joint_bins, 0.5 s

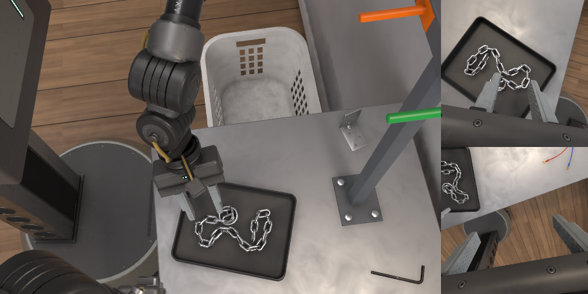R joints -17 132 22 130 -62 29 152, 375 -410 1110, 0 0 -100, 0 -100 0, 110. L joints 93 -12 -104 99 -55 -20 -62, 418 -187 926, 21 -44 -87, -97 -21 -13, 41. Torso joints 739. Camera 498 -418 1778, -6 38 -92, 100 1 -6

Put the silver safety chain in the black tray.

128 128 128 128 128 128 128 255 139 129 138 132 120 137 136 96 128
